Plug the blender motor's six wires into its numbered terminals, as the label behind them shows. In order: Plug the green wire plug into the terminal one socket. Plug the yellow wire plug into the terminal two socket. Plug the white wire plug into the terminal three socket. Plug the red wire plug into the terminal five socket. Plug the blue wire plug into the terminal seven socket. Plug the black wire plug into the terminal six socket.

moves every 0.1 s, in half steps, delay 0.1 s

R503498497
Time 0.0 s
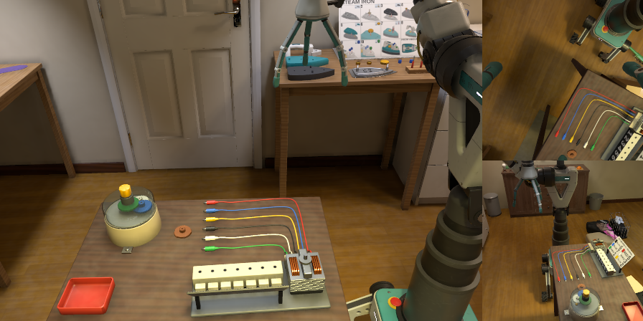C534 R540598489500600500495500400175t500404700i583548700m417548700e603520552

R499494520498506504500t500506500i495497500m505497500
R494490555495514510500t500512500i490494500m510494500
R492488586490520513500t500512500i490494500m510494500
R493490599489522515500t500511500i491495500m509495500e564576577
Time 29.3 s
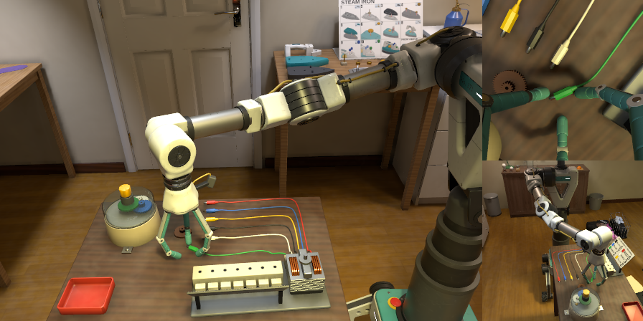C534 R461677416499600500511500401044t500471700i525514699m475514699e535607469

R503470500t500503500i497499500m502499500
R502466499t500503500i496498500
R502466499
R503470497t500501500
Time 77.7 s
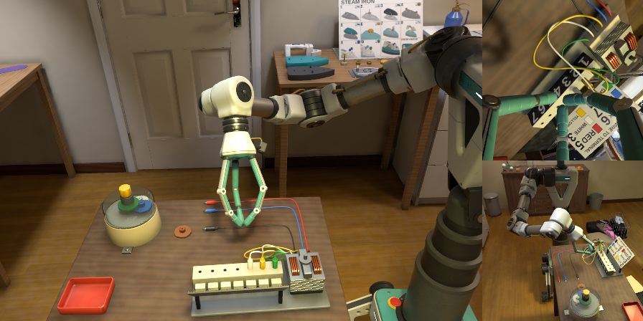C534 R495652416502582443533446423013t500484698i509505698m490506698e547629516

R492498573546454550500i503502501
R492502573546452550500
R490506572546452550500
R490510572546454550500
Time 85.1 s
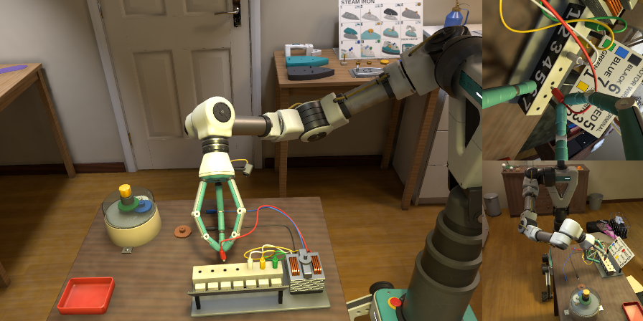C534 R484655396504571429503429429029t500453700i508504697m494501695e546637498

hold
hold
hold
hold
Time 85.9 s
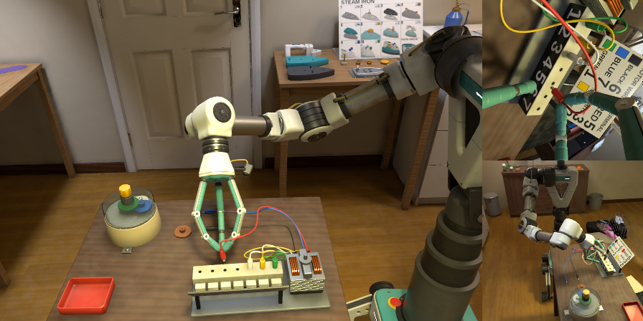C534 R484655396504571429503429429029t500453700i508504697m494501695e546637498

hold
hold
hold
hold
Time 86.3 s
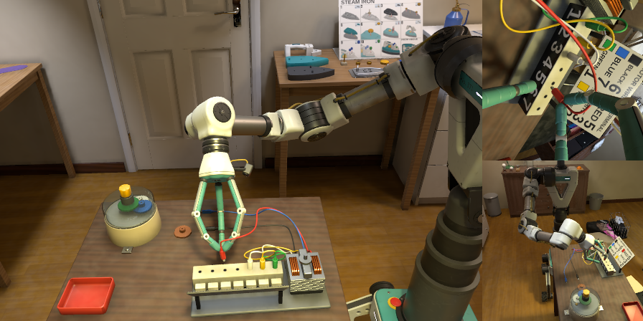C534 R484655396504571429503429429029t500453700i508504697m494501695e546637498

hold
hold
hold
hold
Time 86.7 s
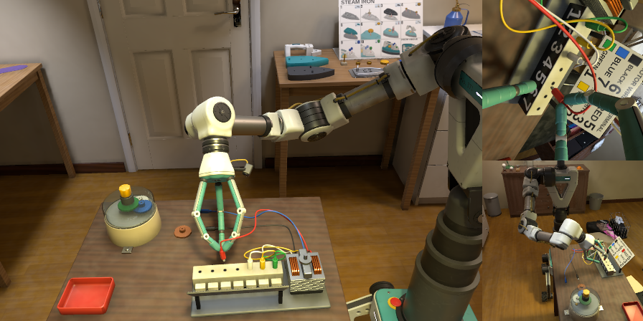C534 R484655396504571429503429429029t500453700i508504697m494501695e546637498

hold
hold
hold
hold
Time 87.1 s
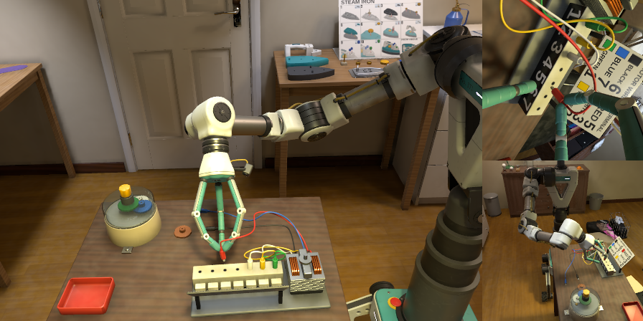C534 R484655396504571429503429429029t500453700i508504697m494501695e546637498

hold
R506502492502500509500
R510506487500500516500
R513508481500500516500
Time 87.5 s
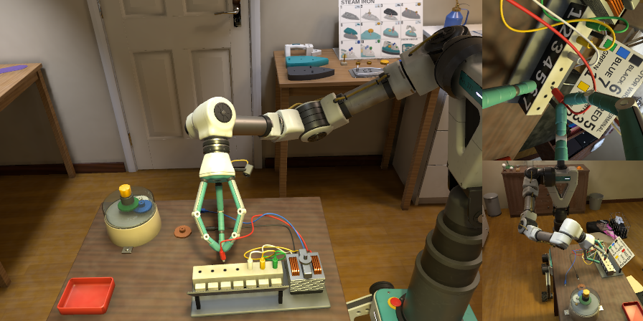C534 R484656395501571430506430429029t500453700i508504697m494501695e547637499

R509508479
R505508485
R504508489
R503510495
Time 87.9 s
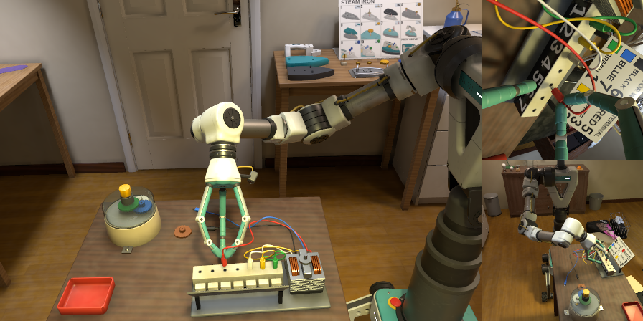C534 R485657393498571429509430429029t500453700i508504697m494501695e548639499

R503512497
hold
hold
hold
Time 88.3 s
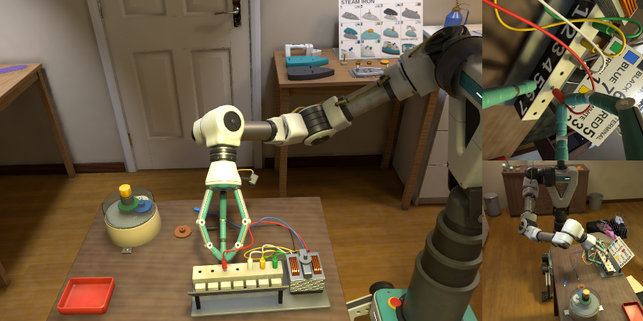C534 R485659393498571429509430429029t500453700i508505697m494502695e549640499

hold
hold
hold
hold
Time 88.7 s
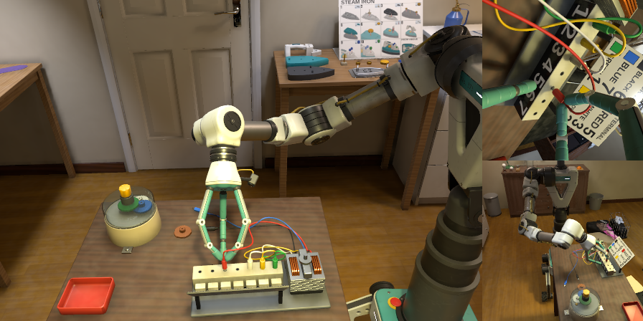C534 R485659393498571429509430430029t500453700i508505697m494502695e549640499

hold
hold
hold
hold
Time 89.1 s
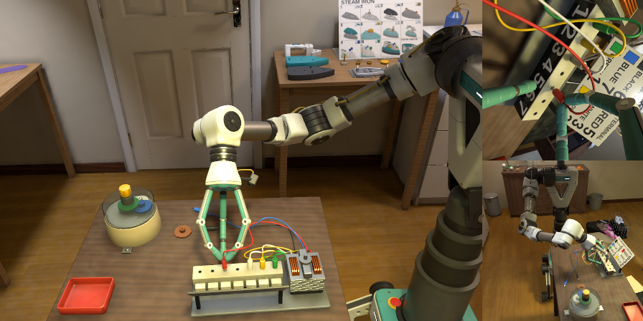C534 R485659393498571429509430430029t500453700i508505697m494502695e549640499

hold
hold
R503506497
R504512499
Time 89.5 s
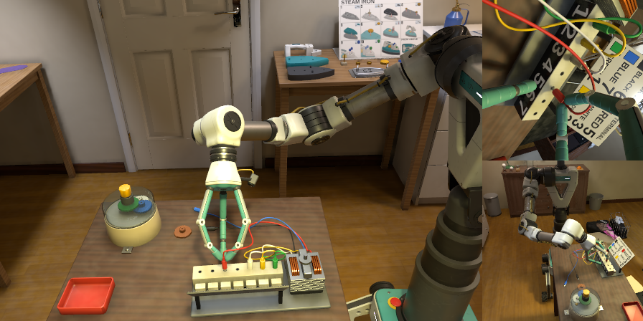C534 R485659393498571429509430430029t500453700i508505697m494502695e549640499

R503518500
R504520502
R503524503
R504526502
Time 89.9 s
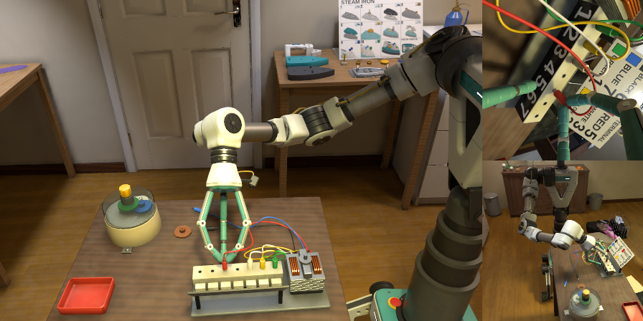C534 R485660393498570429509429430032t500453700i508508697m493506696e549641499

R504524502i492494497m509492496
Ri493492497
hold
Rm509489496
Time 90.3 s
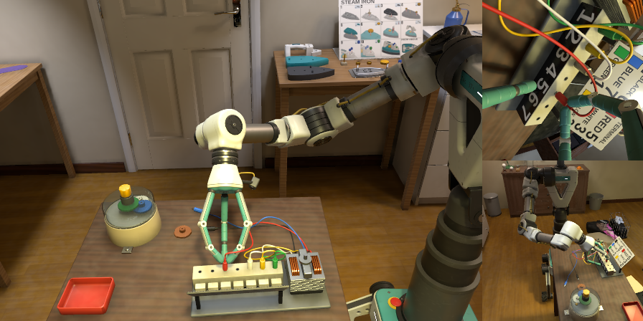C534 R485661394498570428509429430034t500453700i508510697m493508696e550642500

hold
R502520499
R500524500
R501528502
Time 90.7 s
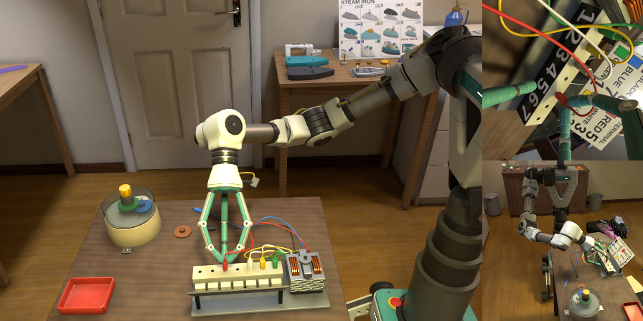C534 R485661394498570428509429431034t500453700i508510697m493508696e550642500

R501530502
hold
hold
R502512496t500503500i508499503m493501503
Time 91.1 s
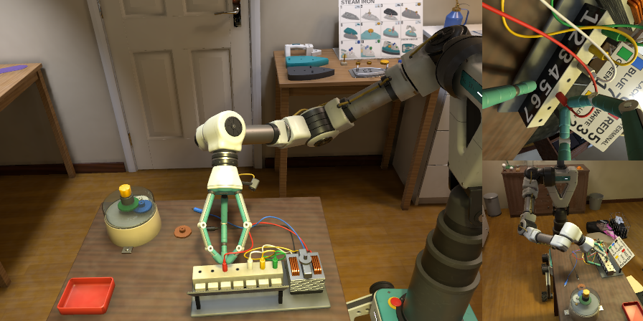C534 R485662394498570428509429431034t500453700i507510696m492508696e550642500

R500502494t500508500e498500491
R501494492t500512500
R501474492t500512500m497501501
R501468502t500501500i499499500m500500501
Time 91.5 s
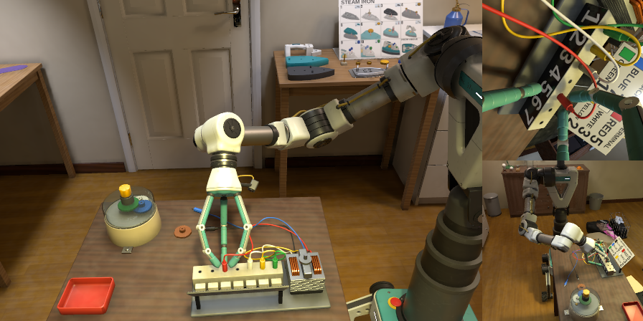C534 R485663393499571429508430430034t500463700i514509699m486509699e550642499

R500466516503500500500t500507500i510505500m490506500
R494456536506500500500
R487444556511496504500i509505500
R481440567530490511500m497501500
